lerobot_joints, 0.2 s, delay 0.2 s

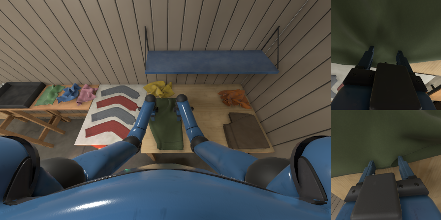R joints -13 21 72 0 -93 -77, 553 -110 20, 0 0 -100, 100 0 0, 66. L joints -14 21 72 0 -93 -76, 552 100 20, 1 0 -100, -100 0 -1, 65. Torso joints 705. Base. Head 0 58. Camera 99 0 836, 53 0 -85, 0 -100 0
{"right_j1.pos": -12.6, "right_j2.pos": 21.2, "right_j3.pos": 71.7, "right_j4.pos": 0.1, "right_j5.pos": -92.9, "right_j6.pos": -77.2, "right_grip.pos": 70, "left_j1.pos": -14.0, "left_j2.pos": 21.3, "left_j3.pos": 71.6, "left_j4.pos": -0.3, "left_j5.pos": -92.7, "left_j6.pos": -76.0, "left_grip.pos": 70, "t1.pos": 704.9, "forward.pos": 0.0, "left.pos": 0.0, "turn_left.pos": 0.0, "pan.pos": -0.1, "tilt.pos": 58.0}

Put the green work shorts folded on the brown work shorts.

{"right_j1.pos": -12.6, "right_j2.pos": 21.2, "right_j3.pos": 71.2, "right_j4.pos": 0.0, "right_j5.pos": -92.4, "right_j6.pos": -77.3, "right_grip.pos": 70, "left_j1.pos": -13.9, "left_j2.pos": 21.4, "left_j3.pos": 71.2, "left_j4.pos": -0.3, "left_j5.pos": -92.3, "left_j6.pos": -76.0, "left_grip.pos": 69, "t1.pos": 704.9, "forward.pos": 0.0, "left.pos": 0.0, "turn_left.pos": 0.0, "pan.pos": -0.1, "tilt.pos": 58.0}
